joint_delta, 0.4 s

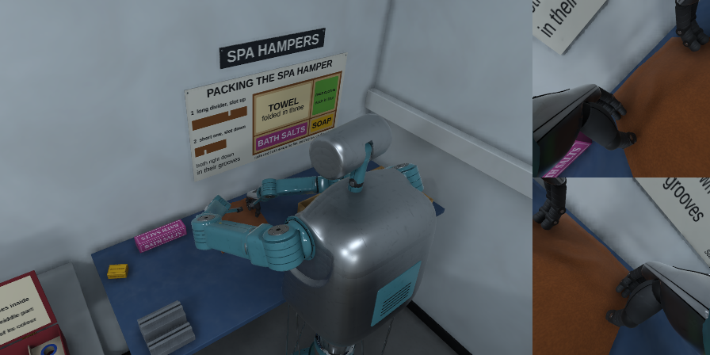R joints 59 7 -75 56 20 -60 67, 600 -58 25, 0 0 -100, 99 -11 0, 38, tips 15 20 124, 21 73 125, 4 73 125. L joints 71 19 -97 58 43 -40 59, 620 132 24, 0 0 -100, -99 10 0, 38, tips 15 -20 125, 21 -73 125, 4 -74 125. Torso joints 381. Base. Camera -478 696 1200, 64 -48 -60, -59 -81 2

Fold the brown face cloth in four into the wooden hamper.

R494488499468494523499499t500502500i500499500m500499500 L488490501475497515495499t500498500i500500500m500501500 B500500500
